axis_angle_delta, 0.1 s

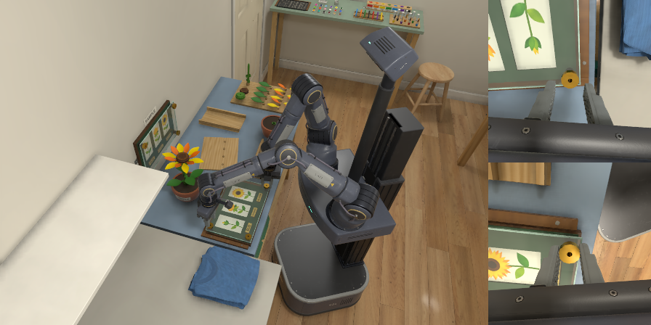R 329 -119 54, 0 0 -100, -95 31 0, 24. L 617 45 90, 0 0 -100, 62 78 0, 35. Base. Camera 697 913 1335, -17 -67 -72, -98 22 2

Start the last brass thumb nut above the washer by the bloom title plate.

right position: 0.0 0.1 0.0; rotation: -0.68 0.14 0.72 0.7; gripper: 3.5
left position: 0.1 0.0 -1.2
base: 0.0 0.0 0.0
